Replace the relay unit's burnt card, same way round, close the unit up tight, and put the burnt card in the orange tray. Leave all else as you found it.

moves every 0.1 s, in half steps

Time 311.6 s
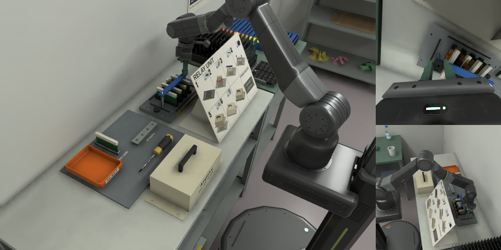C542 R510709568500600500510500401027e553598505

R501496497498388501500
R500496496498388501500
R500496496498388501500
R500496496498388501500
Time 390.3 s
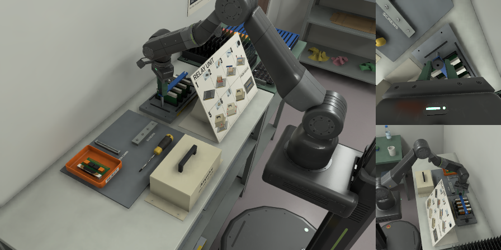C542 R486709529500600500453500588034e542593483

R502500499498388501500
R502498499500388500500
R502498499501388502500
R501498497501388502500
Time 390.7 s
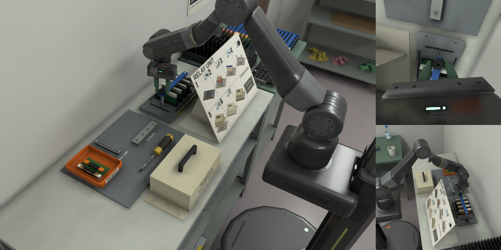C542 R486709529500600500401500514034e542593483

R502498499500388500500
R500498500500388500500
R500500500500388500500
R502498499500396500500
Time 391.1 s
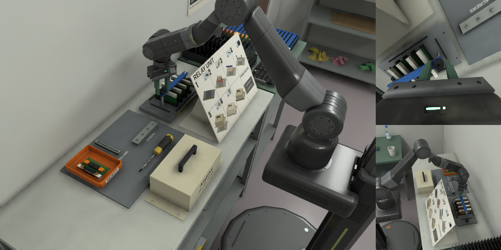C542 R486709529500600500417500445034e542593483

R504498499500434500500
hold
hold
R500498500498500501466
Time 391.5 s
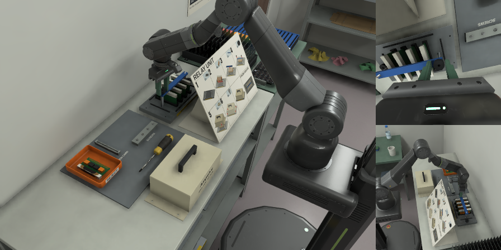C542 R486709529500600500436500423034e542593483

hold
hold
hold
R504500500502508499500
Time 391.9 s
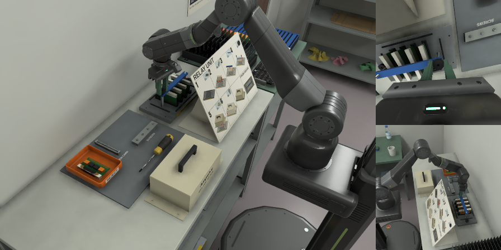C542 R486709529500600499436499423027e542593483

R504500500502546499500
R504500500502588499500
R504500499502610499500
R504500499502614499500
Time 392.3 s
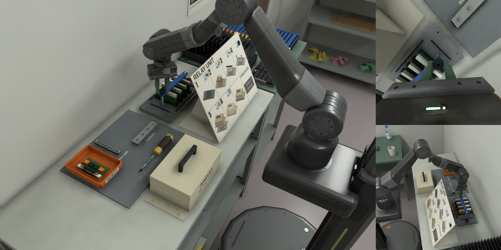C542 R486709529499600500403499477027e542593483

R504500499501612497500
R502500499499612498500
R502500499499612498500
R502500499499612498500
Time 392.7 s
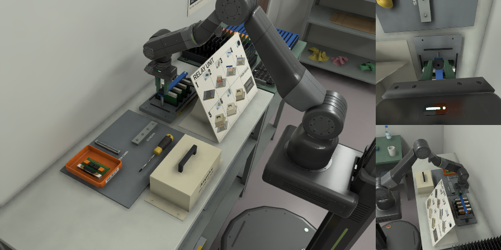C542 R486709529499600500417499556027e542593483

R502500499499612498500
R502500499499612498500
R500500500499612498500
R500500500499612498500
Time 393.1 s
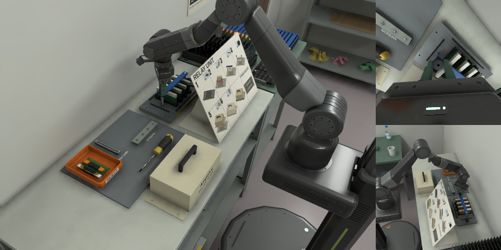C542 R486709529500600500476500597027e542593483

R501500502500612500500
R501500502500612500500
R501500502500612500500
R501500502500612500500
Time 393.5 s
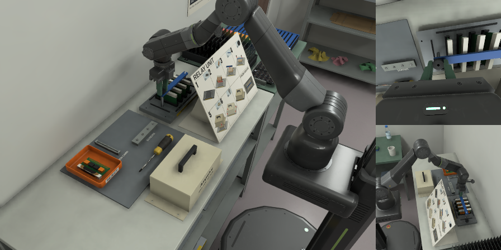C542 R486709529500600500564500577027e542593483

R501500502500612500500
R501500502500612500500
R501500504502612499500
R501500504502612499500
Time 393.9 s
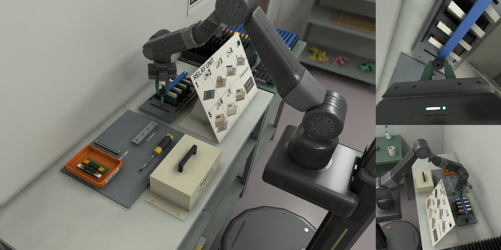C542 R486709529500600500600500505027e542593483

R501500504500612500500
R501500504502612499500
R503500503501612497500
R503500503500612500500
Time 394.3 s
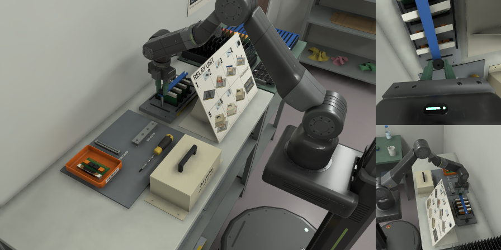C542 R486709529500600500571500429027e542593483

R503500503500612500500
R503500503499612498500
R505500502499612498500
R505500502499604498500
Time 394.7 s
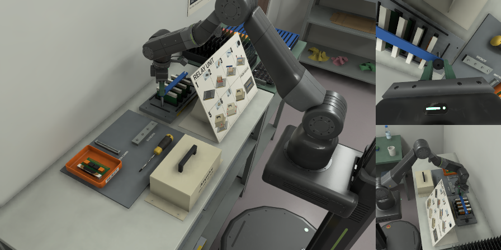C542 R486709529499600500496500400027e542593483

R505498502499566498500
hold
R504498500500504500500
hold
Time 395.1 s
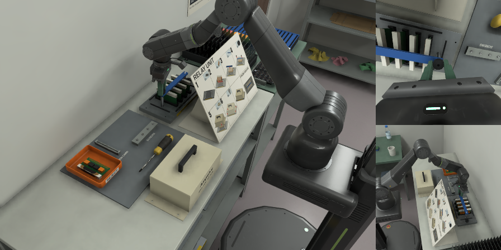C542 R486709529500600500476500403027e542593483

hold
R504498500499500498510
R504498500499498498507
R504498500500498500500
hold
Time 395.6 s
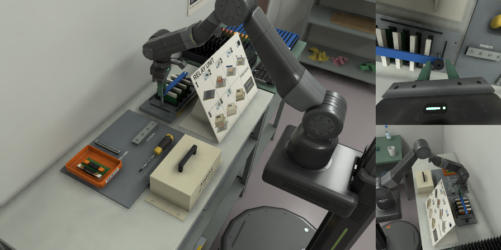C542 R486709529500600500476500403037e542593483

R502498499500492500500
R500498500500454500500
R502500499500412500500
R502500499500392500500
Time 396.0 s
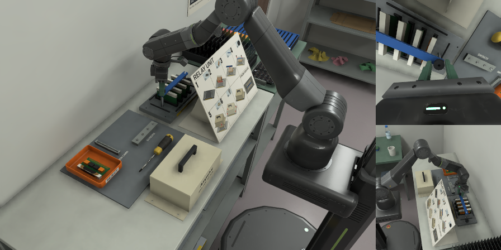C542 R486709529500600500509500400034e542593483

R502498499500388500500
R502498499498388501500
R502498499498388501500
R502498499500388500500
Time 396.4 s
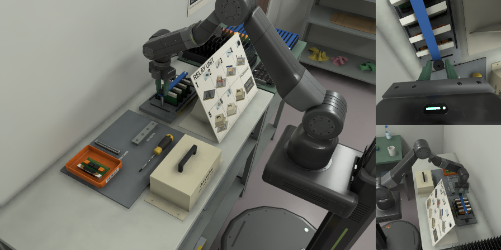C542 R486709529500600500580500440034e542594483

R502498499500388500500
R501498497500388500500
R502498499500388500500
R502498499498388501500
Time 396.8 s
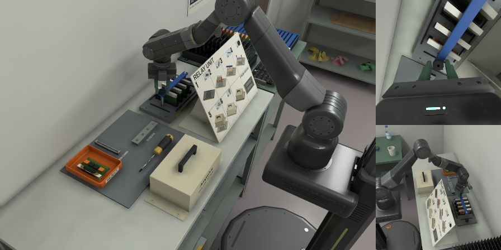C542 R486709529500600500598500519034e542593483

R502498499498388501500
R502500499500388500500
R502500499500390500500
R502498499500390500500
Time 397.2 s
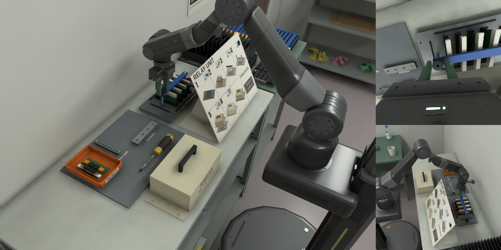C542 R486709529500600500552500585034e542594483

R502498499500388500500
R501498497500388500500
R502498499498388501500
R502498499498388501500
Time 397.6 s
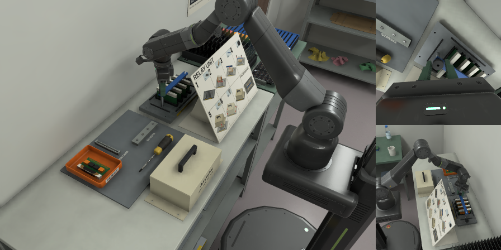C542 R486709529500600500472500596034e542594483

R502498499500388500500
R501500497501388502500
R502498499501388502500
R502498499500388500500
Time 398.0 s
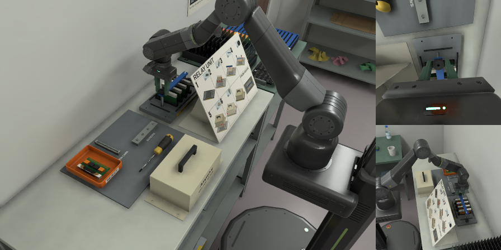C542 R486710529500600500415500553034e542593483

R502498499500388500500
R502500499500388500500
R502498499500388500500
R502498499498388501500
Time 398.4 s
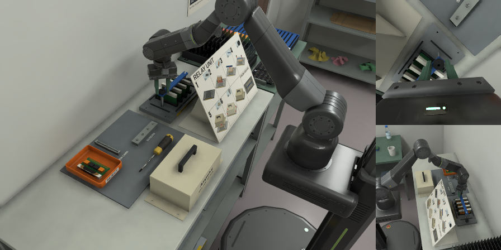C542 R486709529500600500407500463034e542593483

R500498500498396501500
R502498499500436500500
R502498499500476500500
hold
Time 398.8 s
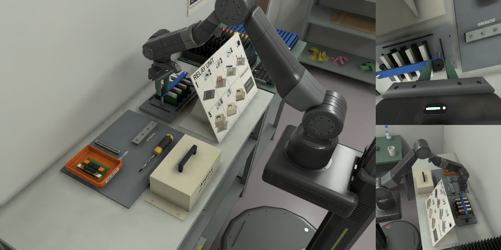C542 R486709529500600500436500423034e542594483

R502500499501500502466
hold
R502498499500502500500
hold
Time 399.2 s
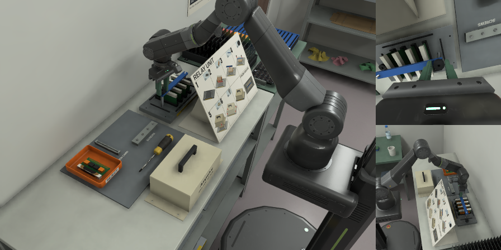C542 R486709529500600500436500423026e542593483

R503498501
hold
R503498501500508500500
R503498501500546500500
R503498501502588499500
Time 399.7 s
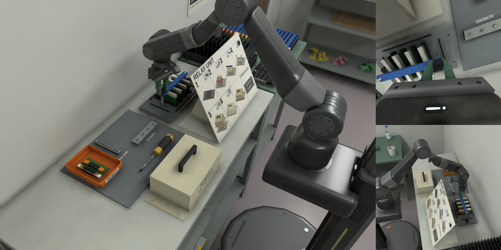C542 R486709529500600500426500433026e542594483

R503498501502608499500
R503498501500612500500
R503498501500612500500
R503498501502612499500
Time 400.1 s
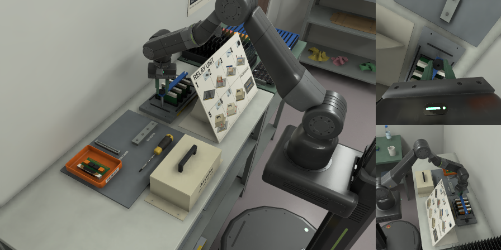C542 R486710529499600500400499508026e542593483

R503498501501612497500
R503498501499612498500
R503498501500612500500
R503498501500612500500
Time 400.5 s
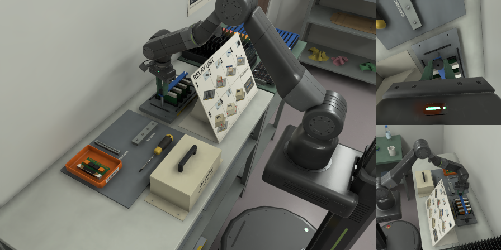C542 R486710529500600500439500579026e542593483

R503498501500612500500
R501498502500612500500
R501498502500612500500
R501498502500612500500
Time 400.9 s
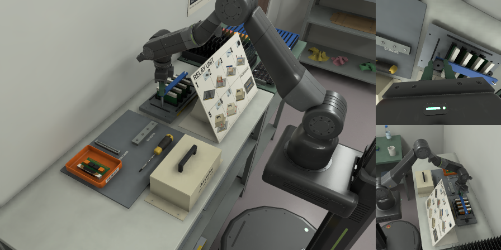C542 R486710529500600500517500599026e542593483

R501498502502612499500
R501498502502612499500
R501498502500612500500
R501498502500612500500
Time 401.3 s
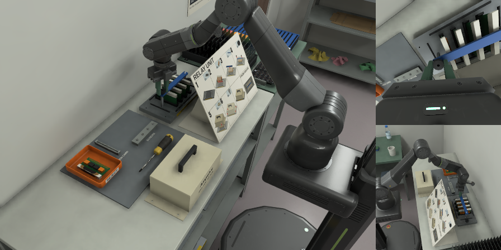C542 R486710529500600500584500554026e542593483

R503498501500612500500
R503498501502612499500
R503498503502612499500
R503498501500612500500
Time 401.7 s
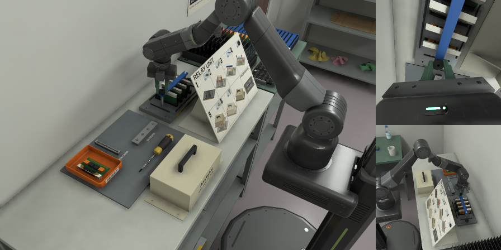C542 R486710529500600500596500473025e542593483

R503498501500612500500
R503498501500612500500
R503498501500612500500
R503498501500612500500
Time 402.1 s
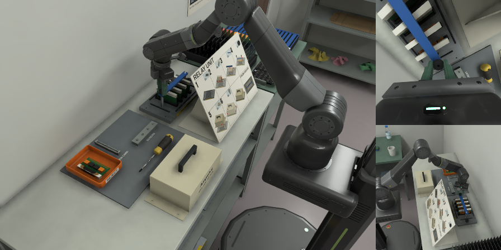C542 R486710529500600500545500411025e542593483

R503498501499612498500
R503498501499604498500
R503498501500564500500
R503498501500524500500
